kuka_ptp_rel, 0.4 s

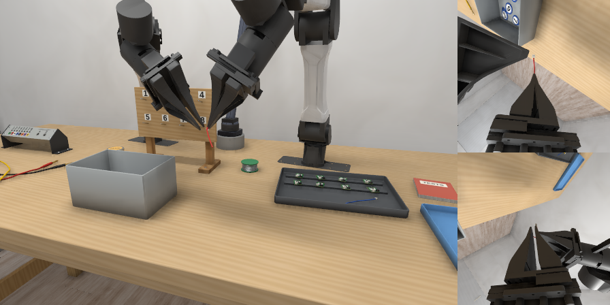R joints 41 39 57 34 61 18, 434 147 1014, 19 81 -56, -66 53 54, 6. L joints 3 14 82 56 66 24, 458 191 1023, 41 -43 -80, -13 84 -52, 0. Camera 876 430 1117, -86 -43 -29, -44 90 -1

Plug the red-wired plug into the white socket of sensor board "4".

; hold
